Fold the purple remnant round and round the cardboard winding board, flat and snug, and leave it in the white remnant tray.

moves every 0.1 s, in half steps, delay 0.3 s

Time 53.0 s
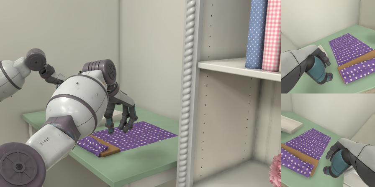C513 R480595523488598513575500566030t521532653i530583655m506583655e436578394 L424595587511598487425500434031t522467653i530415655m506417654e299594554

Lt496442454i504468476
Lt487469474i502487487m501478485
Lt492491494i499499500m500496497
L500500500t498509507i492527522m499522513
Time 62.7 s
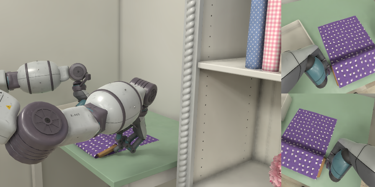C513 R481618530436576489563561549000t529554600i526559653m509554593e441565425 L435618588473576440437440452000t530445600i527449650m508446593e326564571

R505500490504500496500 L493500507503500494500i499498501
R508500488503500497500 L491498508i498493504
R508496490 L491498508501500499500i498492504
L496498504501500499500i499495502
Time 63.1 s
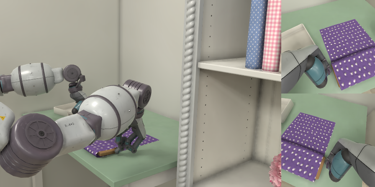C513 R481619529442581494567552553000t529554600i526559653m509554593e439570419 L435619589480581445433448448000t530445600i528450649m508446593e319568571

L499500501i500498501
hold
hold
Le505508490
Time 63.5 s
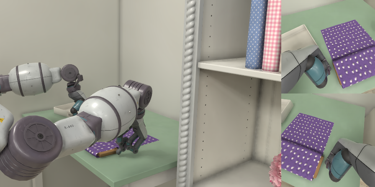C513 R483619527443582495568551553000t529554600i526559653m509554593e439571416 L434618590481582446432450447000t530446600i526440654m508446593e317569571

Le513524475
L501500499e519536464
Le523538460
L501502499e525534459
Le528530456
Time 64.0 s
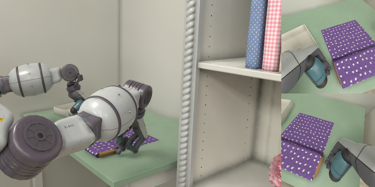C513 R483619528443582495568551553000t529554600i526559653m509554593e439570416 L434618590481582446432450447000t529446600i526440654m508446593e318571569

L500500497e529530455
Le529526458
L501502499
hold
